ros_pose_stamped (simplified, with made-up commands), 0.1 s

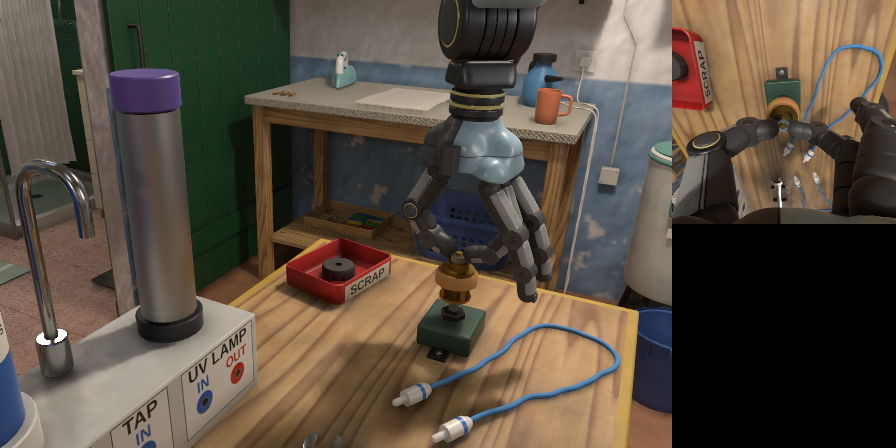R 699 0 119, 0 0 -100, -86 -51 0, 10, tips 0 -19 158, 30 95 176, 0 15 161, -30 95 176. Camera 165 416 429, 84 -39 -38, -41 -91 2
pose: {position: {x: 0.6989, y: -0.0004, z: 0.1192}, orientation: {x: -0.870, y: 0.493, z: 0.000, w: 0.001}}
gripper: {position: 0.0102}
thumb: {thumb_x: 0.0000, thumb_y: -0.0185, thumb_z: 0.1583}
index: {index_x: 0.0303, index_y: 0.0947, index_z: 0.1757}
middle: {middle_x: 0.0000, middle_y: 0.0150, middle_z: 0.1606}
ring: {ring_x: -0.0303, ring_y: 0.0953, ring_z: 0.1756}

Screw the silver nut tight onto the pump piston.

pose: {position: {x: 0.6991, y: -0.0003, z: 0.1188}, orientation: {x: -0.864, y: 0.504, z: 0.001, w: 0.000}}
gripper: {position: 0.0000}
thumb: {thumb_x: 0.0000, thumb_y: -0.0021, thumb_z: 0.1477}
index: {index_x: 0.0303, index_y: 0.0948, index_z: 0.1756}
middle: {middle_x: 0.0000, middle_y: -0.0114, middle_z: 0.1431}
ring: {ring_x: -0.0303, ring_y: 0.0962, ring_z: 0.1758}
